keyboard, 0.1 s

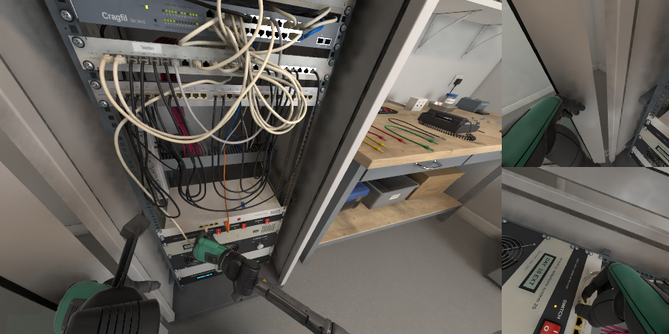R -112 555 328, -23 32 92, -97 -9 -21, 0, tips 16 36 125, 16 57 127, 6 45 62, -10 43 56, -22 41 51. L -215 401 119, 0 90 43, 100 -3 6, 96, tips 15 12 123, 21 -106 124, 4 -106 125, -13 -107 122, -28 -104 102. Camera 1169, 5 60 80, 100 -9 0

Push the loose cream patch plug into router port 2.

-
